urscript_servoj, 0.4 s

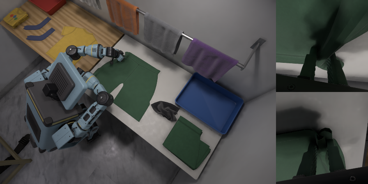R joints 143 -4 -92 102 -87 83 -93, 405 117 16, 16 7 -99, -32 95 1, 19. L joints 132 18 -92 62 70 -66 46, 781 126 18, 55 -3 -84, 5 100 0, 19. Torso joints 210. Base. Camera 444 -631 1267, 17 31 -94, 80 -59 -5
servoj([2.4879, -0.0648, -1.6063, 1.7732, -1.5151, 1.4507, -1.6291]) # right
rq_move(211) # right
servoj([2.3088, 0.3084, -1.6047, 1.0776, 1.2276, -1.1592, 0.7993]) # left
rq_move(212) # left
set_torso([0.210])
set_base([0.000, 0.000, 0.0000])

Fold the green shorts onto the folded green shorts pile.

servoj([2.4861, -0.0433, -1.6140, 1.7957, -1.5220, 1.4509, -1.6297]) # right
rq_move(239) # right
servoj([2.3064, 0.2872, -1.6030, 1.0621, 1.2229, -1.1610, 0.8049]) # left
rq_move(241) # left
